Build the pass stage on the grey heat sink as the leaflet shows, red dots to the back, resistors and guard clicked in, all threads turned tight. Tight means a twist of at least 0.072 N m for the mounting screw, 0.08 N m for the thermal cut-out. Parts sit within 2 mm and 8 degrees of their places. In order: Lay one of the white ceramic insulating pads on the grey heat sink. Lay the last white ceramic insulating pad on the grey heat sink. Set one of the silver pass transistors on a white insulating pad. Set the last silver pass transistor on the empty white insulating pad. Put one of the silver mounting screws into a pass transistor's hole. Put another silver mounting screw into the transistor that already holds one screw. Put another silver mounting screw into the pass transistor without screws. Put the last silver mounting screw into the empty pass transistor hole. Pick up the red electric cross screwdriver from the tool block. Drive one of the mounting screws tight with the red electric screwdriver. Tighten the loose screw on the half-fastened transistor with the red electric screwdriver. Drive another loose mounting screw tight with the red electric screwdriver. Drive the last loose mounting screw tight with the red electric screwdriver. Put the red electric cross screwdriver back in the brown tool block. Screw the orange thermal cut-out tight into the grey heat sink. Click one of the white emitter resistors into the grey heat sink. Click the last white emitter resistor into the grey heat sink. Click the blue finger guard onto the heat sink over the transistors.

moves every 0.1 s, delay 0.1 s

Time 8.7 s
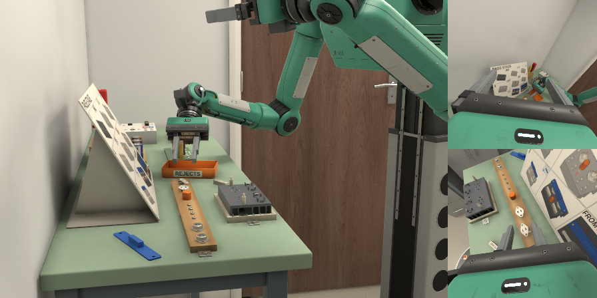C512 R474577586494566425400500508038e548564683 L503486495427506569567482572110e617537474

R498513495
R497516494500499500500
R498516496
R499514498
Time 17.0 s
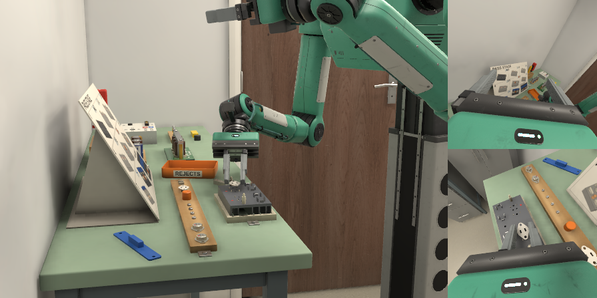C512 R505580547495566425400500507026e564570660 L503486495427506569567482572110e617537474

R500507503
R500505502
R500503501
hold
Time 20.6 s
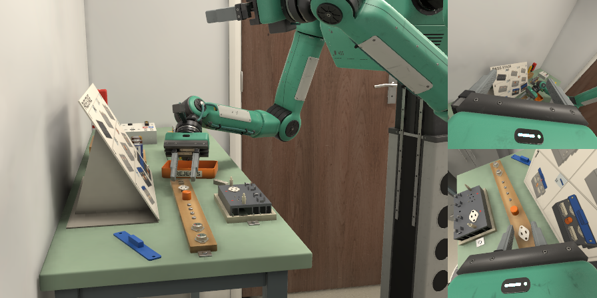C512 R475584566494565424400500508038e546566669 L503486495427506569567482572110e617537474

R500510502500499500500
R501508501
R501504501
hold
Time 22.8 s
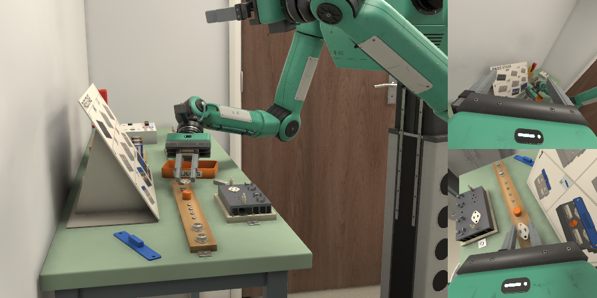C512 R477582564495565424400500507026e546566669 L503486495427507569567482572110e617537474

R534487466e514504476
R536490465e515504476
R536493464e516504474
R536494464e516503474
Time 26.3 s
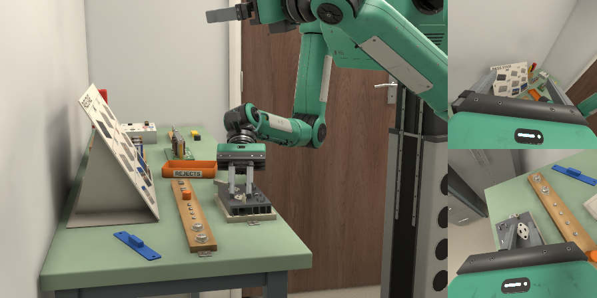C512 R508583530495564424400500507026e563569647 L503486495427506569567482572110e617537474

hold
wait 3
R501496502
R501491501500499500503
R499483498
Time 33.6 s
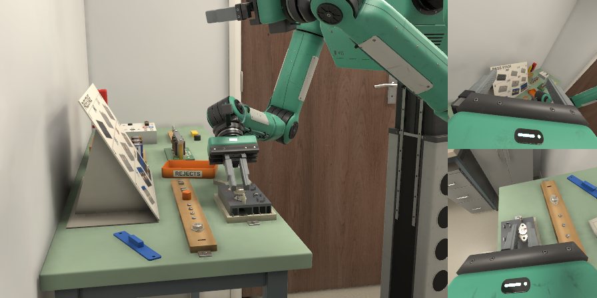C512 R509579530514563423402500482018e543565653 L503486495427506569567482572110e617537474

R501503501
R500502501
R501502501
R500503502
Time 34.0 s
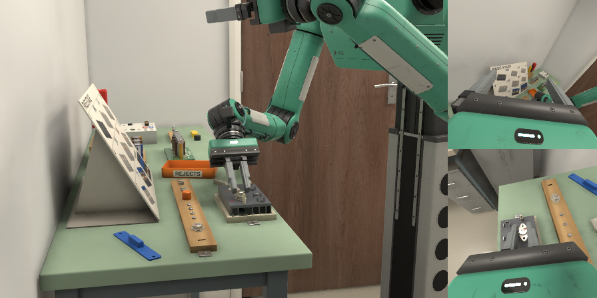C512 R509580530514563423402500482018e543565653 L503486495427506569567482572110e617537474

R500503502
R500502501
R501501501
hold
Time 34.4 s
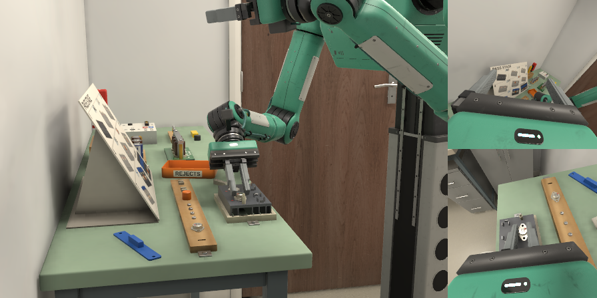C512 R509582530514563423402500482018e543565654 L503486495427506569567482572110e617537474

hold
hold
R500499501500500500508
hold
hold
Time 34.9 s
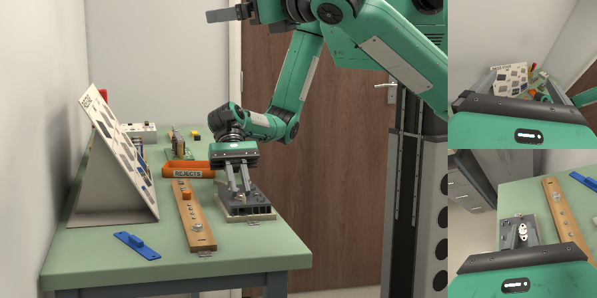C512 R509582530514563423402500482026e543565654 L503486495427506569567482572110e617537474

hold
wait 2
R501494501
R500489501500500500507
R497486497
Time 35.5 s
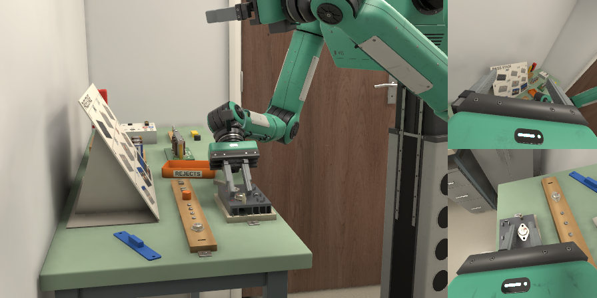C512 R509581530514563423402500482026e543565653 L503486495427506569567482572110e617537474

R492486490
R484486478e486492473
R476488468e482488463
R473491462
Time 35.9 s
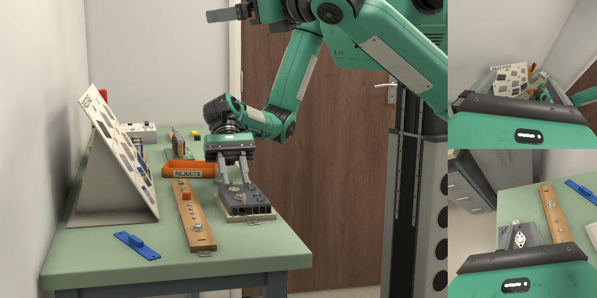C512 R505576525514563424402500482033e539563648 L503486495427506569567482572110e617537474

R472496461
R472501462
R474507466
R480514475
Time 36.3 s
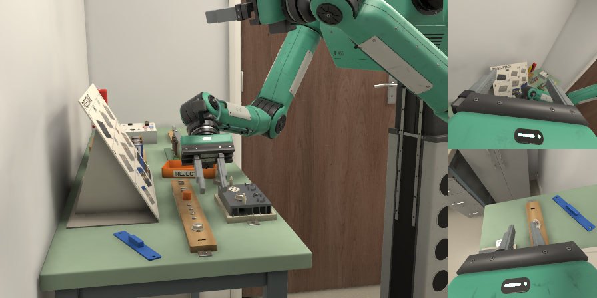C512 R493574508514563424402500482033e530556631 L503486495427506569567482572110e617537474

R488519485e498490480
R495518494e503496488
R499512499
R500505501
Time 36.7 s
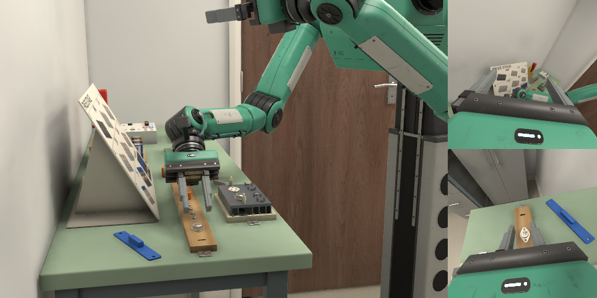C512 R487581500514563424402500482033e528551622 L503487495427506569567482572110e617537474

hold
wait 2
R501499502
hold
hold
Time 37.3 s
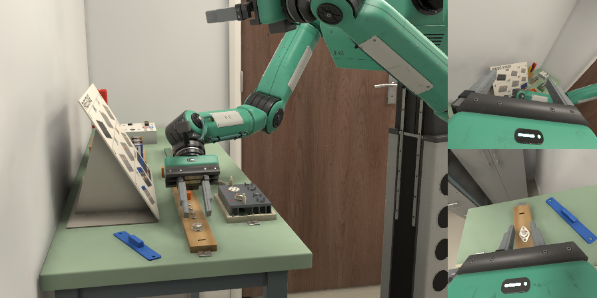C512 R487583500514563424402500482033e528551622 L503486495427506569567482572110e617537474

hold
R500502501
R500505501
R501507502
R501509502
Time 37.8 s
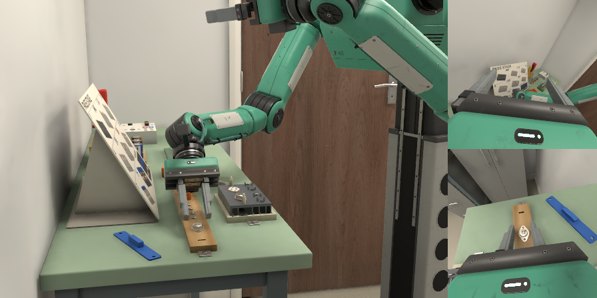C512 R486585499514563424402500482033e528551621 L503486495427506569567482572110e617537474

R501508502
R501504501
hold
R500500502
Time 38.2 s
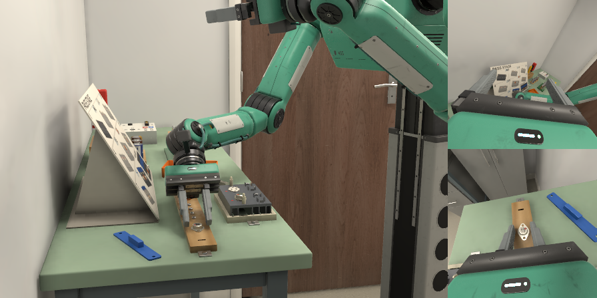C512 R487588500514563424402500482033e528551621 L503486495427506569567482572110e617537474

R500499502500500500482
hold
hold
hold
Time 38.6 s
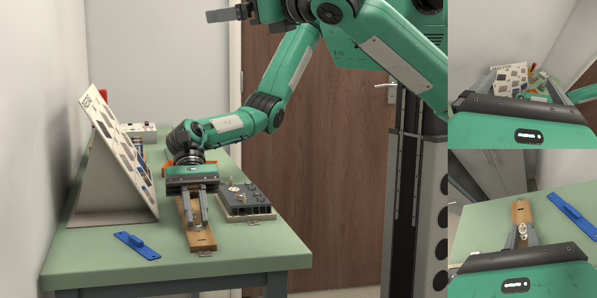C512 R487588500514563424402500482019e528551621 L503486495427506569567482572110e617537474

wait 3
R501491501
R501483502
R503479508
R506480516
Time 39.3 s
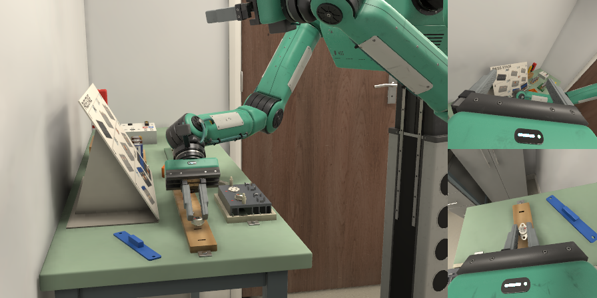C512 R487584500514563424402500482019e528551622 L503486495427506569567482572110e617537474

R511482529
R515483541e510517535
R518487547e514518540
R519490548e514516541
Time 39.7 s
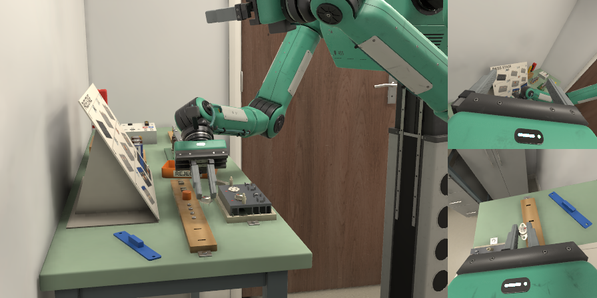C512 R492576513513563424402500483019e530556633 L503486495428506569567482572110e617537474

R519492548
R519494548
R519497549
R518500547
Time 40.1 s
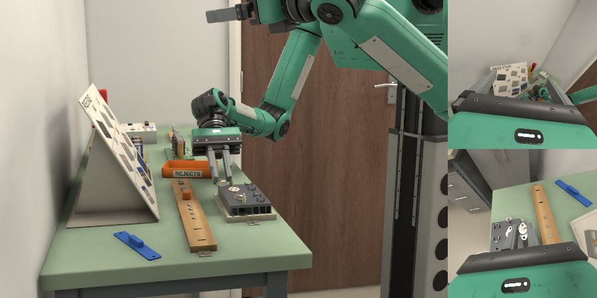C512 R500574533513563424402500483019e536563652 L503486495427506569567482572110e617537474

R514504538e515505533
R510509526
R506510513
R502508505
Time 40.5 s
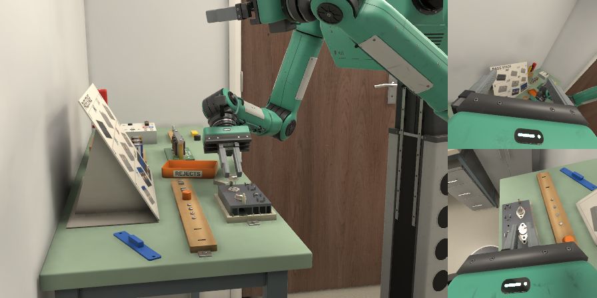C512 R506577548514563424402500482019e544565668 L503486495427506569567482572110e617537474

hold
hold
hold
hold
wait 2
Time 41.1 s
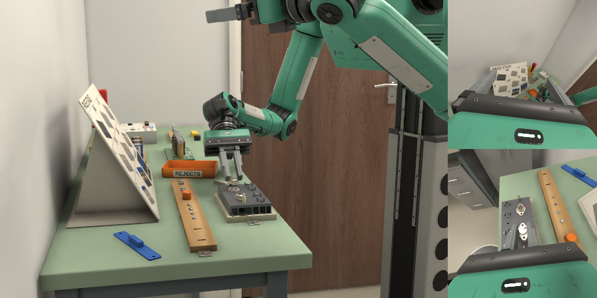C512 R506578548514563424402500482019e544565668 L503486495427506569567482572110e617537474

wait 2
R501500501
R501502502
R501503502
R500503502
R500503501
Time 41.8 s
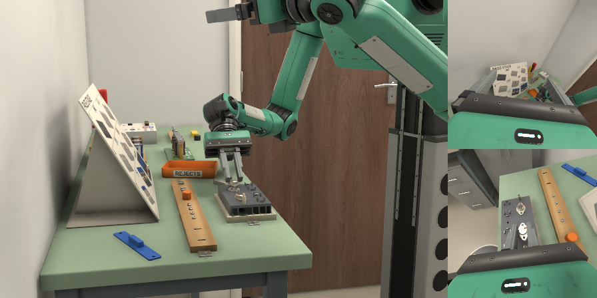C512 R506579548514563424402500482019e544565669 L503486495427506569567482572110e617537474

R500503501
R501503501
R501503501
R501503501
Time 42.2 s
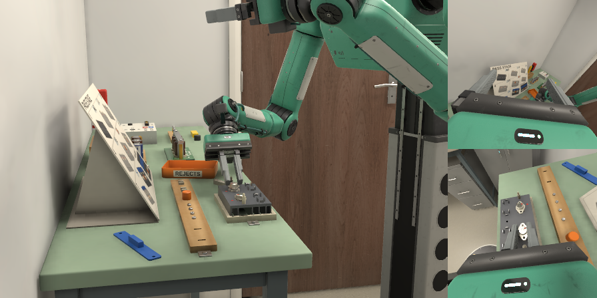C512 R506581548514563424402500482019e544565669 L503486495427506569567482572110e617537474

R500502501
R500501501
hold
hold
R500500502500500500510
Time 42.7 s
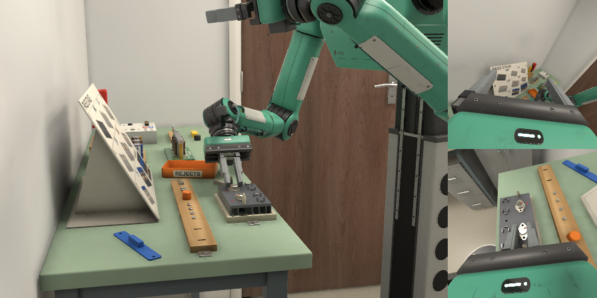C512 R506582548514563424402500482019e545565669 L503486495427506569567482572110e617537474

R500500502500500500508
hold
R501499501
hold
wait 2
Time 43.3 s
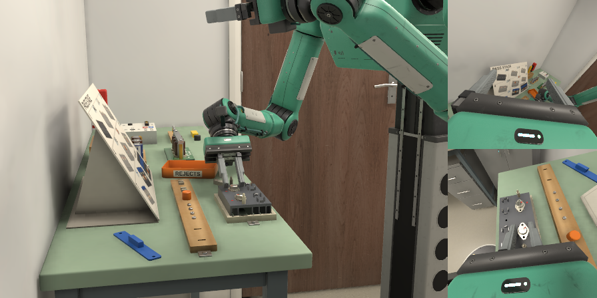C512 R506582548514563424402500482027e545565669 L503486495427506569567482572110e617537474

R500494501
R500489500500500500491
R497487496500501500500
R494488490500503500500
R486492477501506500500
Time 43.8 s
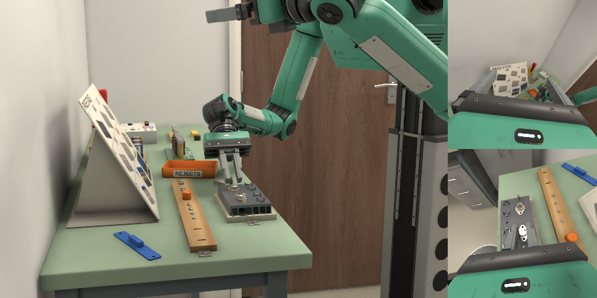C512 R505578547513563424401500483018e543565666 L503486495427506569567482572110e617537474

R478497466502508501500e492498460
R474501459502509501500e492496454
R473505458502510500500e492494455
R473507459502510500500e492492456
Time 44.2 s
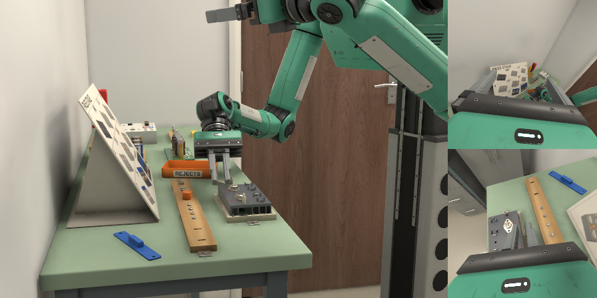C512 R497577534505565424400500493018e540564654 L503486495427507569567482572110e617537474

R474509462502510501500
R479511470501508501500
R486512479500505500500
R493510490500503500500
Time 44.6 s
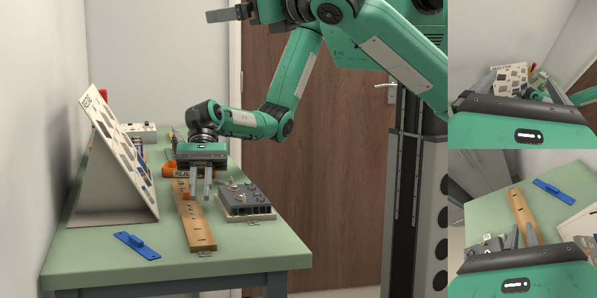C512 R486581517495567426400500506018e537561637 L503486495427506569567482572110e617537474

R497507498
R500503501
hold
hold
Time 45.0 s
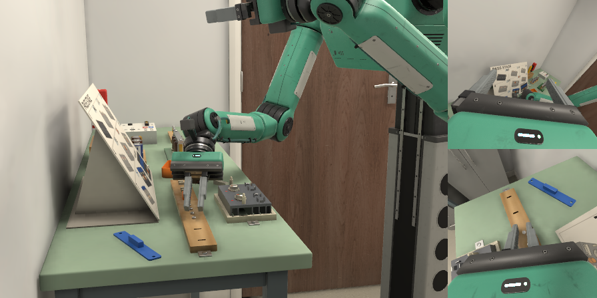C512 R484585514494567426400500509018e536560634 L503486495427506569567482572110e617537474

hold
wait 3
R500502502
R500505502
R500507502
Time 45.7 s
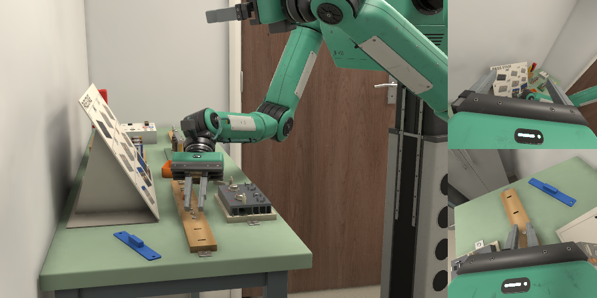C512 R484586514494567426400500509018e536560634 L503486495427506569567482572110e617537474

R500506501
R500505501
hold
R501501502
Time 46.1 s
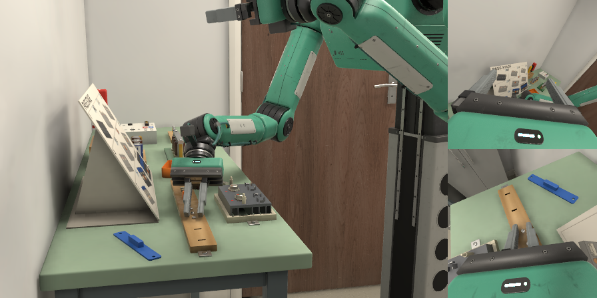C512 R483589514494567426400500509018e537560634 L503486495427506569567482572110e617537474

hold
hold
R500500501500500500490
hold
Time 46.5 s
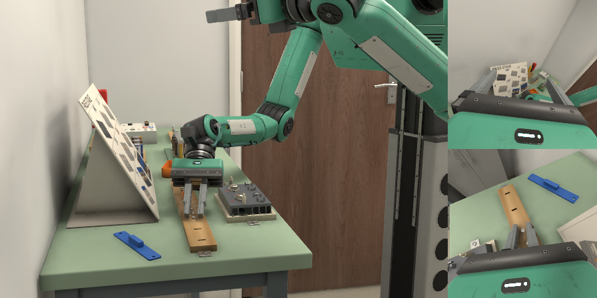C512 R483589514493567426400500509015e537560634 L503486495427506569567482572110e617537474

hold
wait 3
R501493501
R502485501
R504477503500497500500e497498498
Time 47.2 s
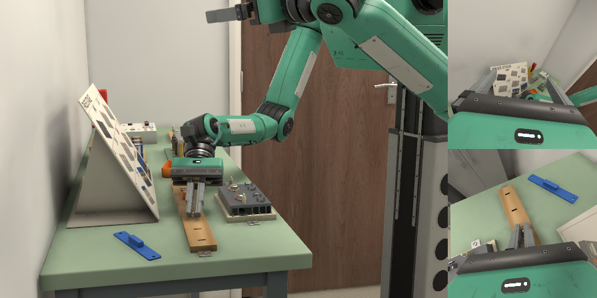C512 R484587514494567426400500509008e536560634 L503487495427506569567482572110e617537474

R510474506500494500500
R523475511500491500500
R536480517500489500500
R544488522499488500500
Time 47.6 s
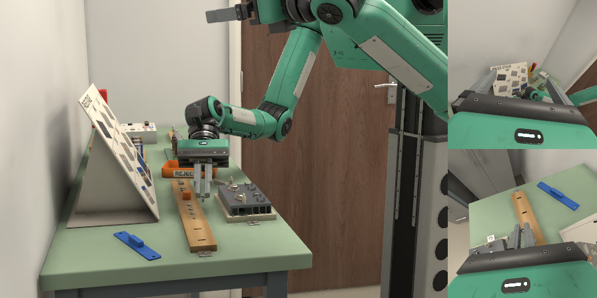C512 R490578517501567426400500499008e536560636 L503486495427506569567482572110e617537474

R546496523499488500500e512509523
R538503519500490499500e513507518
R527506513500494499500
R514506507500497500500
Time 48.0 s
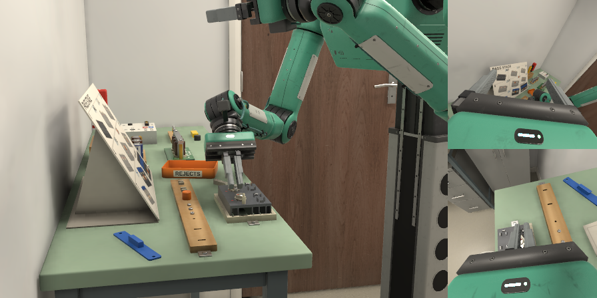C512 R507577525512567427401500484008e541564646 L503486495427506569567482572110e617537474

R506505503
R501502501
hold
hold
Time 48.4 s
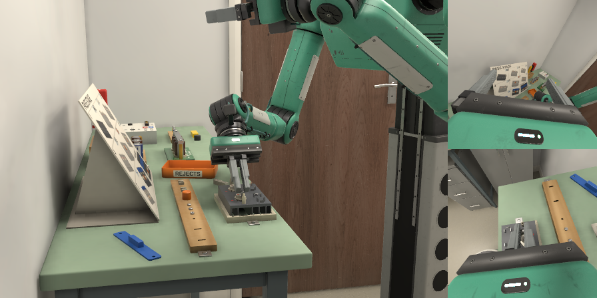C512 R510579526513567427402500482008e542564648 L503486495427506569567482572110e617537474

R501499502
hold
hold
R500499501
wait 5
R500500501
R500502501
R500503502
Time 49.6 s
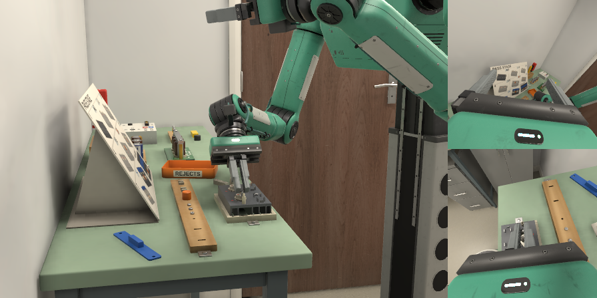C512 R510579526513567427402500482008e542564648 L503486495427506569567482572110e617537474

R500503502
R500503502
R501503501
R501503501
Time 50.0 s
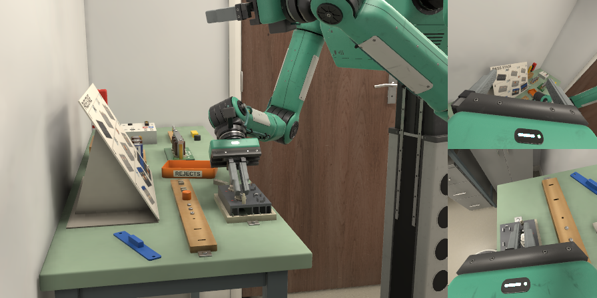C512 R509581526513567427402500482008e542565649 L503486495427506569567482572110e617537474

R501502501
R500501502
R500499501
hold
hold
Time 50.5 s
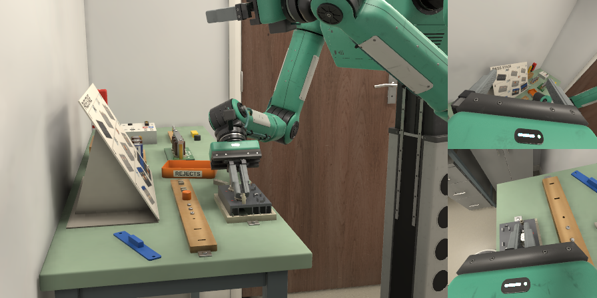C512 R510582526513567427402500482008e543565649 L503486495427506569567482572110e617537474

hold
hold
hold
R500499502500500500506
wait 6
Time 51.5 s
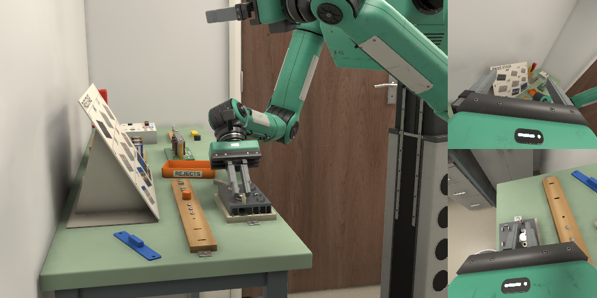C512 R509582527513567427402500482014e542565649 L503486495427506569567482572110e617537474

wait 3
R501499501
hold
R501499501
R501499501
hold
hold
R500497501
R500493501500500500504
R497490501
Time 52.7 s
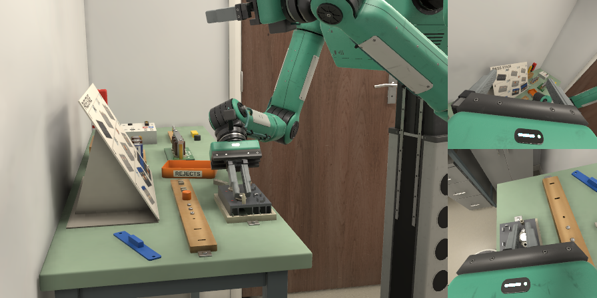C512 R510581526513567427402500482014e543565649 L503486495427506569567482572110e617537474

R492490500
R480494498
R466500495
R457505494499500500500
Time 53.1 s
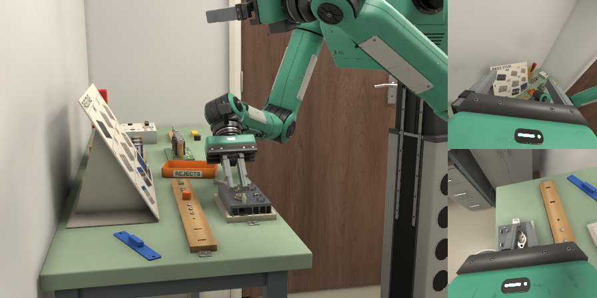C512 R506578526513567427402500482018e539563647 L503486495427506569567482572110e617537474

R454508493e478487483
R461510495
R472510496
R484509499
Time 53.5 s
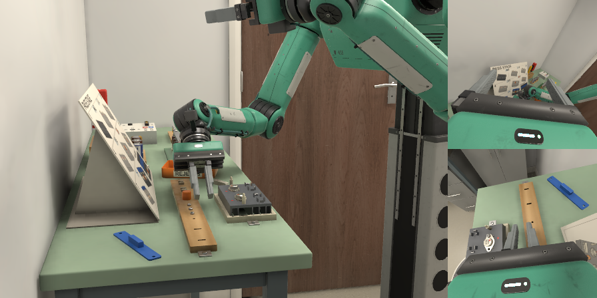C512 R487582523514567427402500482018e530558641 L503487495427507569567482572110e617537474

R493506500
R499504501
hold
hold
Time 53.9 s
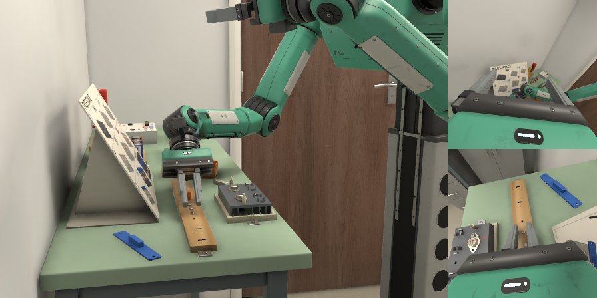C512 R483585522513567427402500482018e527557640 L503486495427506569567482572110e618537474

hold
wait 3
R500501501
R500504501
R501506501
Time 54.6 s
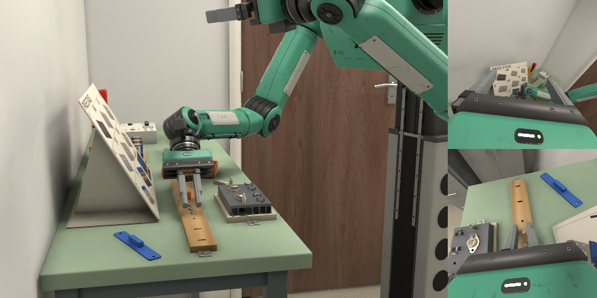C512 R483586522513567427402500482018e528557640 L503486495427506569567482572110e618537474

R501507502
R501505502
R501502501
R500500501
